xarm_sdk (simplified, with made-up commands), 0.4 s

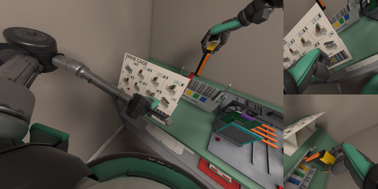R 634 -156 339, 12 -7 -99, 38 93 -2, 20, tips 15 27 124, 25 62 126, 5 63 125, -10 43 56, -22 42 51. L 334 49 119, -1 -1 -100, -97 26 0, 9, tips 15 -29 124, 16 -64 125, 6 -44 75, -10 -40 66, -21 -39 60. Base. Head 17 49. Camera 91 31 562, 61 18 -77, 28 -96 0
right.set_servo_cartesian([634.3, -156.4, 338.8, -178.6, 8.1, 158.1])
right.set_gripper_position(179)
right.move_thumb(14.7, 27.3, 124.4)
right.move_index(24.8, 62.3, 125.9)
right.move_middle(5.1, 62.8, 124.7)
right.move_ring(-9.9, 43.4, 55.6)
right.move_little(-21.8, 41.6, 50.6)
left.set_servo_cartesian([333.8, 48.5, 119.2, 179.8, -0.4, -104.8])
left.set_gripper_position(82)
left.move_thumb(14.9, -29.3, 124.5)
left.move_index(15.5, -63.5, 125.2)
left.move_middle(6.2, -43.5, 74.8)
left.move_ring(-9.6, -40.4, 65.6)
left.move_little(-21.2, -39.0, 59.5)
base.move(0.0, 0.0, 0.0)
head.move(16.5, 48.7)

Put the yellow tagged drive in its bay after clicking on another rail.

right.set_servo_cartesian([631.5, -164.1, 341.2, -179.1, 8.1, 158.0])
right.set_gripper_position(45)
right.move_thumb(17.4, 54.2, 114.5)
right.move_index(22.0, 49.2, 121.4)
right.move_middle(4.9, 51.7, 119.9)
right.move_ring(-10.0, 43.7, 55.4)
right.move_little(-21.4, 41.6, 50.6)
left.set_servo_cartesian([331.6, 42.6, 120.3, 179.8, 0.1, -104.8])
left.move_thumb(14.8, -29.4, 124.5)
left.move_index(14.8, -63.6, 125.0)
left.move_middle(6.1, -43.5, 74.8)
left.move_ring(-9.6, -40.5, 65.8)
left.move_little(-21.3, -39.2, 59.6)
base.move(-0.1, -0.7, 0.0)
head.move(16.5, 48.5)
